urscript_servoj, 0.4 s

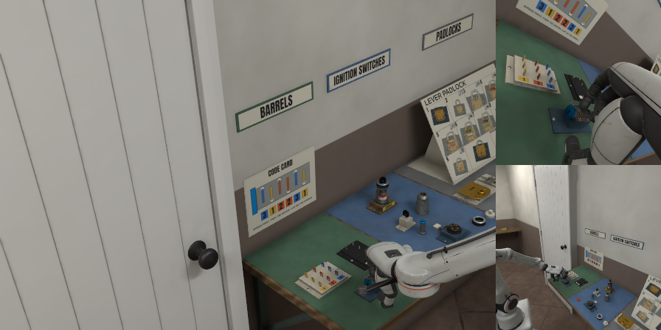R joints -40 -14 141 -88 56 95, 492 147 39, 29 -11 -95, 90 -31 31, 33, tips 22 29 160, 22 104 162, 9 62 106, -14 57 94, -30 55 85. Torso joints 338. Base. Camera -526 939 1144, 79 -36 -49, -45 -89 -8
servoj([-0.7031, -0.2520, 2.4636, -1.5388, 0.9709, 1.6600])
rq_move(194)
set_thumb([0.022, 0.029, 0.160])
set_index([0.022, 0.104, 0.162])
set_middle([0.009, 0.062, 0.106])
set_ring([-0.014, 0.057, 0.094])
set_little([-0.030, 0.055, 0.085])
set_torso([0.338])
set_base([0.000, 0.000, 0.0000])

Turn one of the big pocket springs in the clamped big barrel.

servoj([-0.7021, -0.2404, 2.4737, -1.5574, 0.9621, 1.6940])
rq_move(193)
set_ring([-0.014, 0.057, 0.093])
set_little([-0.030, 0.056, 0.084])
